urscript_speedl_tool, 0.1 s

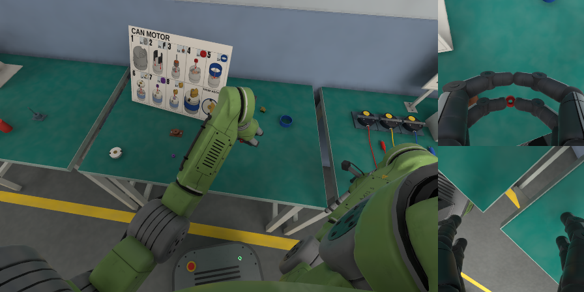R 408 642 198, -1 100 2, 75 0 66, 126, tips 18 -74 147, 18 74 147, -18 74 147, -18 -74 147. L 86 568 394, 20 92 32, 86 -1 -51, 0, tips 19 8 130, 18 -4 130, -18 -12 130, -18 12 130. Base. Camera 685, 0 85 53, 100 0 0

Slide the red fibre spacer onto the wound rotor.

speedl(in_tool([0.000, 0.000, 0.000, 0.00, 0.00, 0.00]), a=5) # right
rq_move(0) # right
set_thumb([0.000, 0.000, 0.000]) # right
set_index([0.000, 0.000, 0.000]) # right
set_middle([0.000, 0.000, 0.000]) # right
set_ring([0.000, 0.000, 0.000]) # right
speedl(in_tool([-0.075, -0.230, -0.043, 0.16, 0.05, -0.32]), a=5) # left
rq_move(255) # left
set_thumb([0.000, 0.000, 0.000]) # left
set_index([0.000, 0.000, 0.000]) # left
set_middle([0.000, 0.000, 0.000]) # left
set_ring([0.000, 0.000, 0.000]) # left
set_base([0.000, 0.000, 0.00])
